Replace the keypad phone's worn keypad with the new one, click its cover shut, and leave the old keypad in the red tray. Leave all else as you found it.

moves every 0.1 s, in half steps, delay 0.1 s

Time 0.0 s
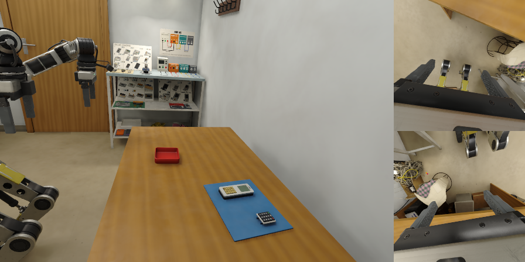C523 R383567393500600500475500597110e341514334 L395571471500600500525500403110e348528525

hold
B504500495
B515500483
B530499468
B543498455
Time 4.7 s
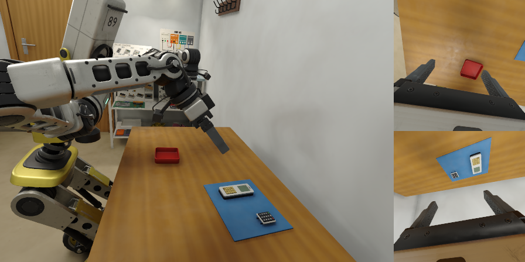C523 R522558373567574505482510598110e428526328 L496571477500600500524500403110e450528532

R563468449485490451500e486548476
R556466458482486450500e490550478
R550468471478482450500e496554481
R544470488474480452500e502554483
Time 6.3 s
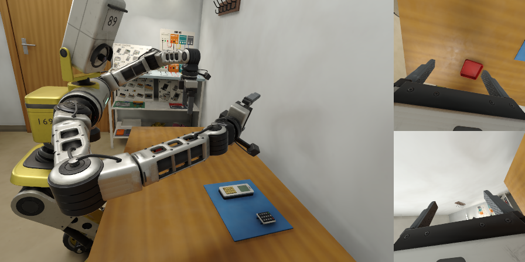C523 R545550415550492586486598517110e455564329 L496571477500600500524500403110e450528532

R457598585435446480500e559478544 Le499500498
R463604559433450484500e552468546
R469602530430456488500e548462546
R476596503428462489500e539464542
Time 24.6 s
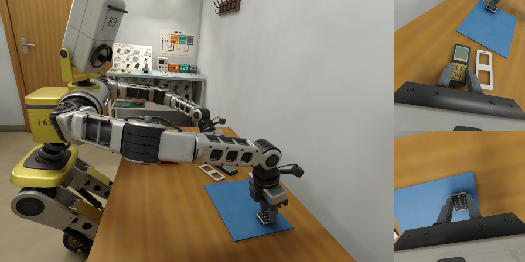C523 R564614372529595509531499405032e478552351 L537613444543568441420500441031e461571526

R500498500 L500498500
R498490501 L500488500
R497480506500502500500 L496476500
R488474523500514500500 L474466504
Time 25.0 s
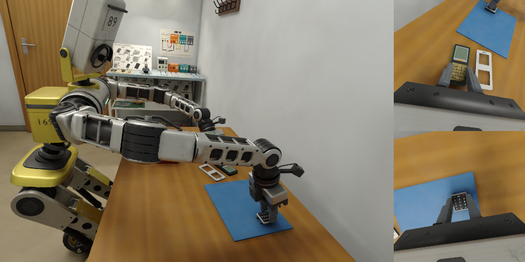C523 R564613372529595509531499405032e478551350 L537612444543568441420500441031e461570527

R478476541500528500500 L449466504
R471486549500534500500 L436478505
R469496553501536502500 L435490504e483478538
R470500555501536502500 L435498504
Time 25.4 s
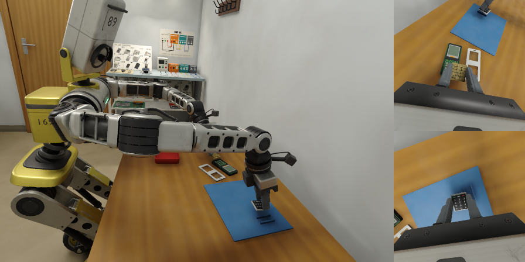C523 R560608379530595504514499401032e477547350 L527606445544568441420500440031e459565534

R470498555500536500500 L433500505
R469498553500536500500 L433500505
R469502553501538502500e511476526 L433500505
R470502555501538502500 L433502505
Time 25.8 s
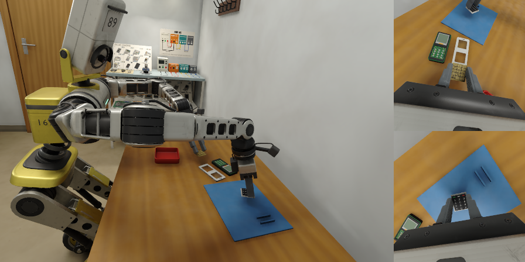C523 R553608392530595495487499401032e478543353 L513605446544568441420500440031e454562542

R468500556500536500500 L433502505
R467502554500536500500 L433502505
R469500553500538500500 L435500504
R469500553502538499500 L439500503
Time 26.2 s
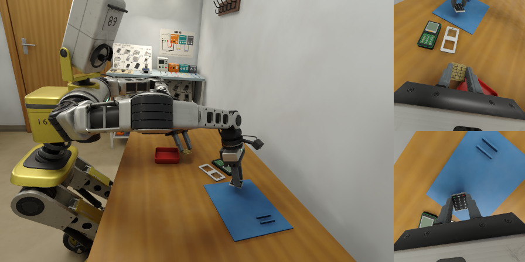C523 R546608404527595487460499409032e481539361 L498605447544568441420500440031e450562547

R467500554502536499500 L445500505
R466500557501536502500 L451500503e489496513
R467502559501536502500 L460500503e492498510
R466504557500536500500 L472500503e494500506
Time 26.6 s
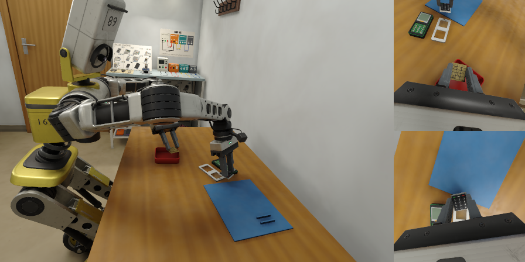C523 R538608416523595481436500424032e484537370 L485605448544568441420500440031e447563551

R465504560500532500500e510488557 L480500502
R465510562500518500500 L491500501
R467514559
R475512545
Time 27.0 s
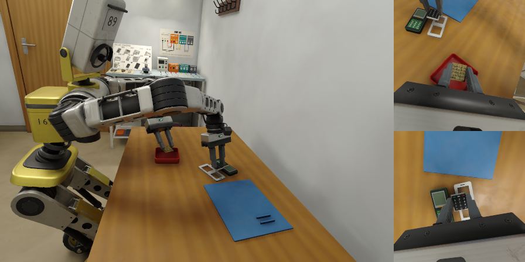C523 R531610430519595476421500439032e487535383 L480605448544568441420500441031e446563552

R484506528
R494504513
R499502503
hold
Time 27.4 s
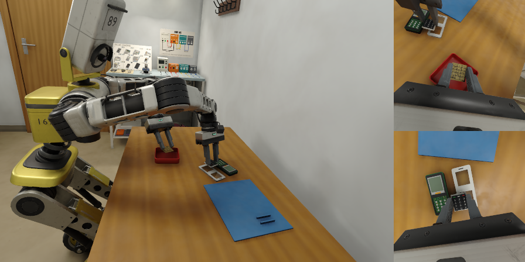C523 R527612436519595476421500439032e488536388 L481605448543568441420500441031e446563552

hold
R509500507501502502500
R521500516500502504500
R535500528501502509500
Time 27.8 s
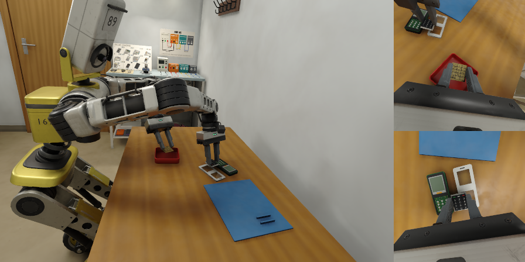C523 R528612437517596476420500440032e488536388 L481605448543568441420500441031e446563552

R546500535501502509500
R536508530501500506500
R522514517502500503500
R510510506501500502500
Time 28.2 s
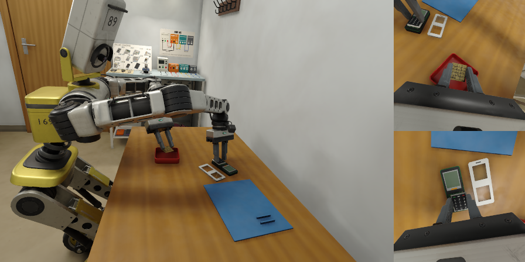C523 R536613444511597477420495441032e490542398 L481605448543568441420500441031e446563552

R504506502
R503504501
R504502500
R503502498
